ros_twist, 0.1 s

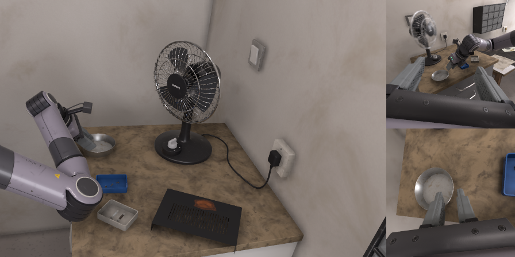R 443 -268 74, 60 -20 -77, -54 -81 -21, 26. L 332 25 270, 28 -96 -7, -92 -25 -31, 94. Camera -234 -912 692, 79 35 -50, 47 -87 13

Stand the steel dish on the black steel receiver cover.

right_twist: {linear: {x: 0.017, y: -0.005, z: -0.016}, angular: {x: 0.00, y: 0.00, z: 0.00}}
right_gripper: {position: 0.026}
left_twist: {linear: {x: 0.000, y: 0.000, z: 0.000}, angular: {x: 0.00, y: 0.00, z: 0.00}}
left_gripper: {position: 0.094}
